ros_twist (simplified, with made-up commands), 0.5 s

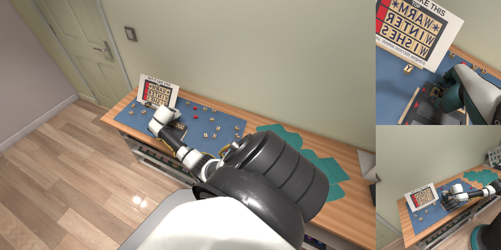R 502 -395 45, 20 6 -98, 28 -96 0, 9, tips 15 29 124, 17 61 125, 7 45 63, -10 42 56, -22 42 51. Base. Head -47 52. Camera 45 -59 726, 41 -45 -79, -73 -68 0

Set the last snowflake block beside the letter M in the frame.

twist: {linear: {x: -0.009, y: -0.002, z: -0.020}, angular: {x: 0.00, y: 0.00, z: 0.00}}
gripper: {position: 0.000}
thumb: {thumb_x: 0.002, thumb_y: 0.000, thumb_z: 0.001}
index: {index_x: 0.000, index_y: 0.000, index_z: 0.000}
middle: {middle_x: 0.000, middle_y: 0.000, middle_z: 0.000}
ring: {ring_x: 0.000, ring_y: 0.000, ring_z: 0.000}
little: {little_x: 0.000, little_y: 0.000, little_z: 0.000}
cmd_vel: {linear: {x: 0.000, y: 0.000}, angular: {z: 0.000}}
head: {pan: 0.00, tilt: 0.00}
